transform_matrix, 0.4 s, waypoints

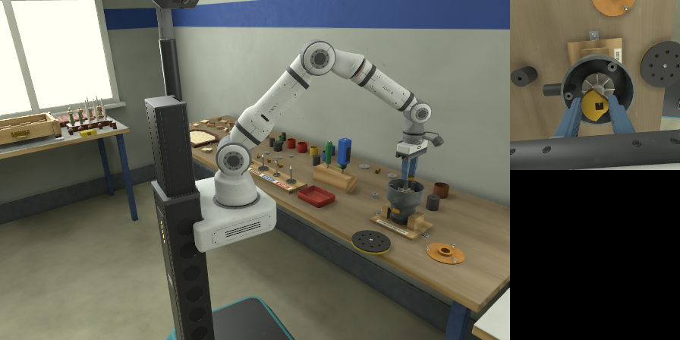R 592 -262 954, 0 0 -100, -98 -17 0, 35. Base. Camera -399 -1061 1484, 41 82 -39, 89 -46 -4
matrix: 0.173 -0.985 0.001 0.592 -0.985 -0.173 0.000 -0.262 0.000 -0.001 -1.000 0.954; gripper: 0.035
base: 0.000 0.000 0.000

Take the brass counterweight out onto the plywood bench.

matrix: 0.171 -0.985 0.001 0.529 -0.985 -0.171 0.000 -0.123 0.001 -0.001 -1.000 0.944; gripper: 0.000
